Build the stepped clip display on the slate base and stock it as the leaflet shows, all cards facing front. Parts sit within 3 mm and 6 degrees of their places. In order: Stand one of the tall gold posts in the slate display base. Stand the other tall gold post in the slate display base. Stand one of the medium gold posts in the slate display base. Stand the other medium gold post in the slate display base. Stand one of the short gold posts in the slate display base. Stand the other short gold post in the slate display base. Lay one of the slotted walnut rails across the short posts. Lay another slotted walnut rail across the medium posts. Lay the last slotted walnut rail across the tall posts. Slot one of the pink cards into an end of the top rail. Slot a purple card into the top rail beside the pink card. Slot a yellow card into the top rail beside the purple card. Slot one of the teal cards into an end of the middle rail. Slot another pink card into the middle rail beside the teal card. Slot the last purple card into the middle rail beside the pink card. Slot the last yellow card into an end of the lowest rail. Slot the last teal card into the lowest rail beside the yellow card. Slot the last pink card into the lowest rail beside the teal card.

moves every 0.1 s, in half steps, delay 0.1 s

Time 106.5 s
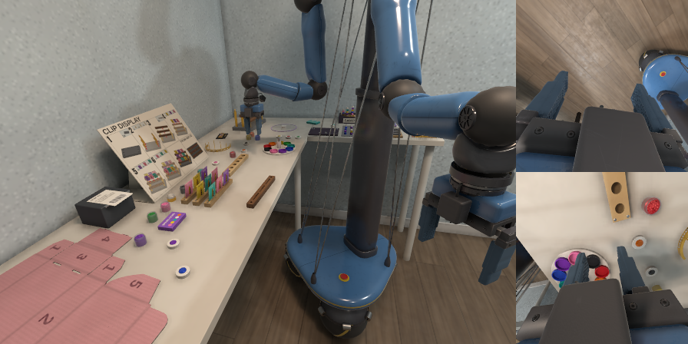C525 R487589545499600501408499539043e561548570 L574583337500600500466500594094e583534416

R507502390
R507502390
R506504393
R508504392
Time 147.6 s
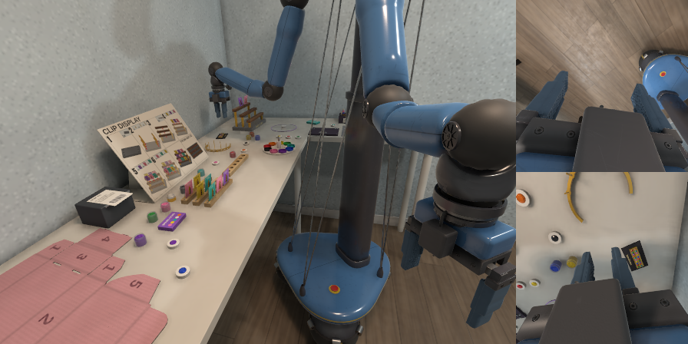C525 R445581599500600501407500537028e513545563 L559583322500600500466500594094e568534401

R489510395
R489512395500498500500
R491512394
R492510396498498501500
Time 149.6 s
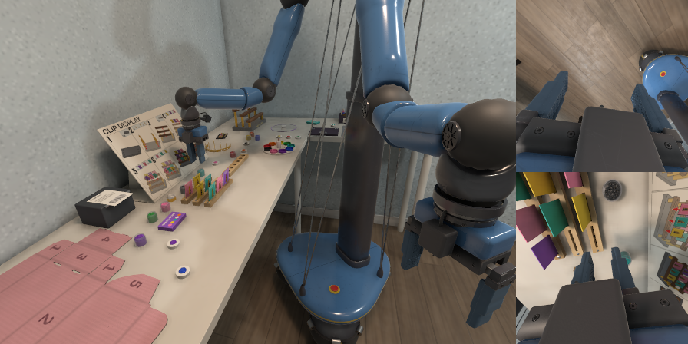C525 R435593481500600501405500532028e501538526 L559583322500600500466500594094e568534401

R495516455
R497510482
hold
hold
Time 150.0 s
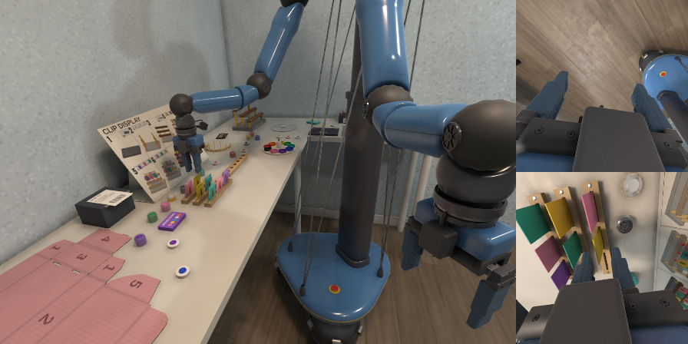C525 R434596470500600500405500532028e497533519 L559583322500600500466500594094e568534401

R500500500
R500500500
R500502500
R500514500
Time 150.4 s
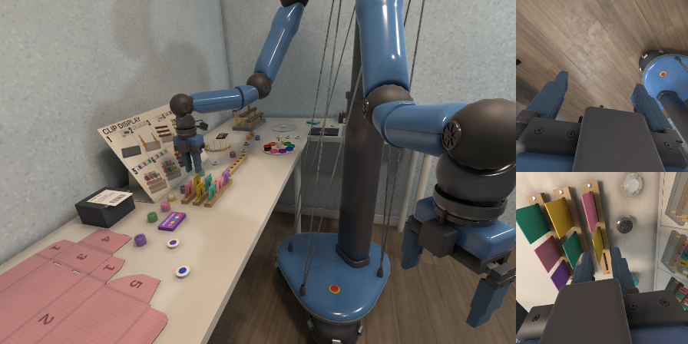C525 R434596470500600500405500532028e497533520 L559583322500600500466500594094e568534401

R501526497
R501528497
R500522500
R500512500
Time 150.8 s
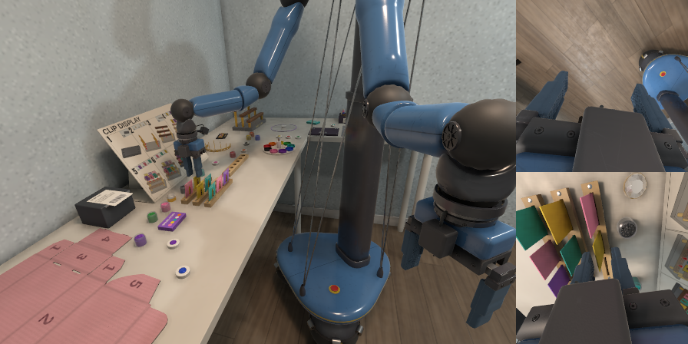C525 R434601469500600500405500532028e496533519 L559583322500600500466500594094e568534401

hold
hold
R501500502500498500472
hold
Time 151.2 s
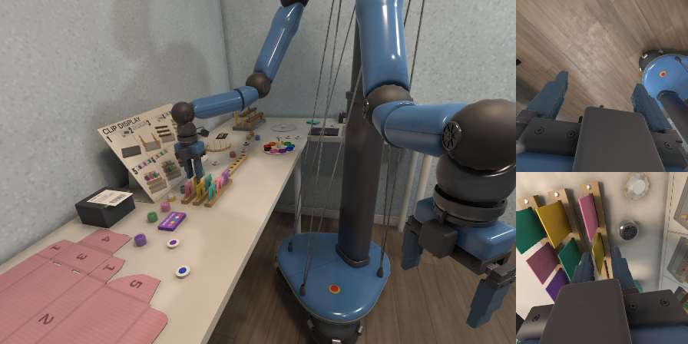C525 R434603469500600500405500532028e496533519 L559583322500600500466500594094e568534401

hold
R500500500
hold
hold
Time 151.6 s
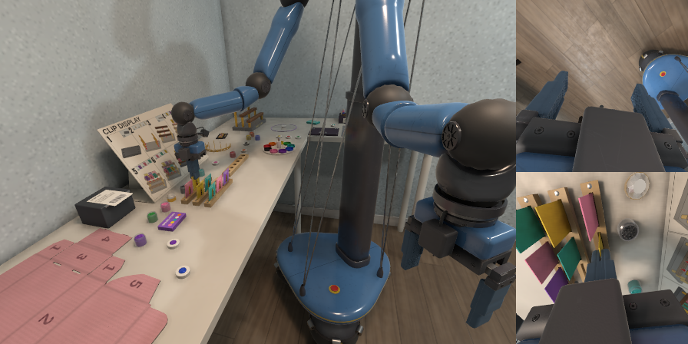C525 R434603469500600500405500531001e496533519 L559583322500600500466500594094e568534401

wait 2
R501468502
R503436507
R509424529500502500500
R516424554
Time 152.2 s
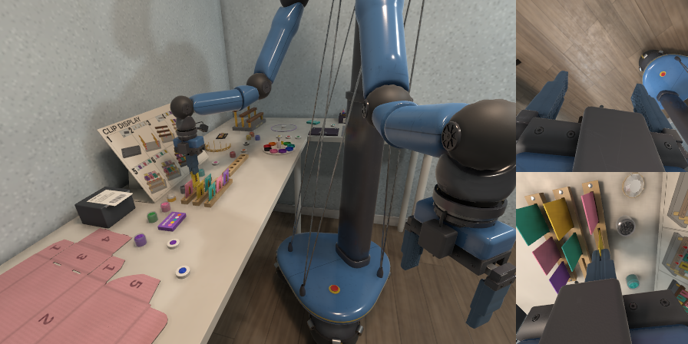C525 R434596470500600500405500531001e497534520 L559583322500600500466500594094e568534401

R522432573
R526440584499500503500
R526450589495502508500
R523456592491502516500
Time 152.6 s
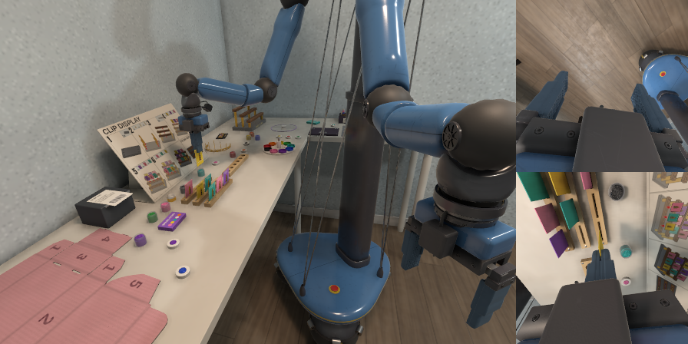C525 R439581484498600499405499532001e504540529 L559583322500600500466500594094e568534401

R522466596492502518500
R523474598495502515500
R524484600499502513500
R523492603501502513500
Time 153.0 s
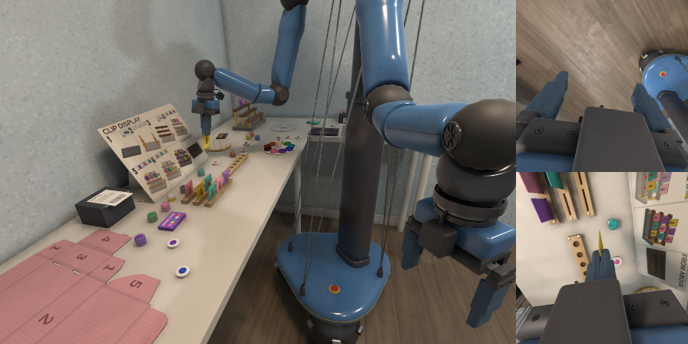C525 R443573505486599493406489534001e517546542 L559583322500600500466500594094e568534401

R521498605503502507500
R521500605506502504500
R521500605507502502500
R520500606509502501500
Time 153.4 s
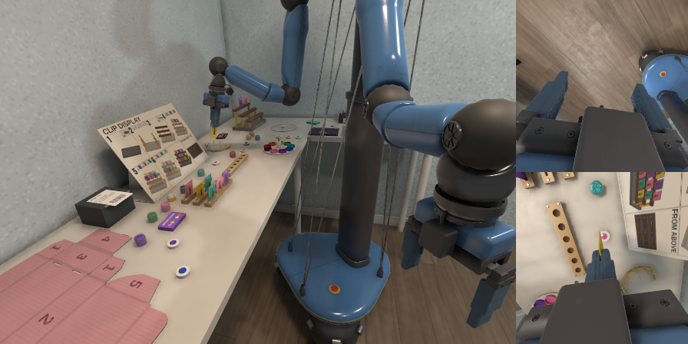C525 R448571528480598494408483535001e530548549 L559583322500600500466500594094e568534401

R518500607509502501500
R516500608508502499500
R516502608508502499500
R514502608508502499500
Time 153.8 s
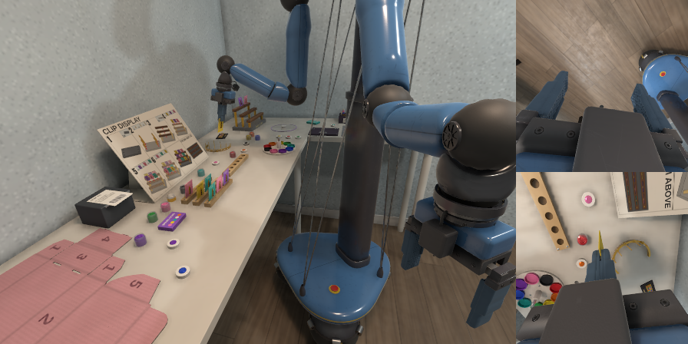C525 R452571551479598499408481535001e536549551 L559583322500600500466500594094e568534401

R514500608510502498500
R514500608510502498500
R514500608508502499500
R513500611507504497500
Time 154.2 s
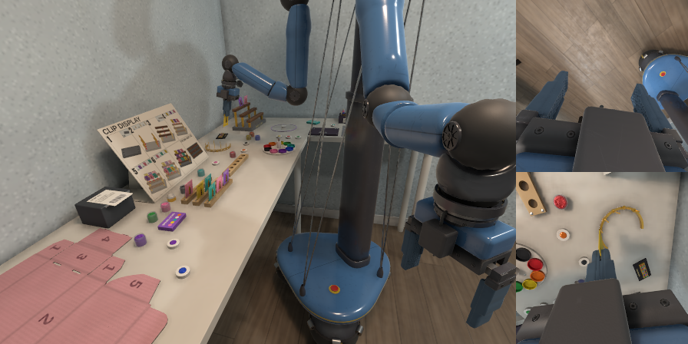C525 R455572575480598505409479535001e536549551 L559583322500600500466500594094e568534401

R512500609509504496500
R510498610507502497500
R510498610507502495500
R510496608
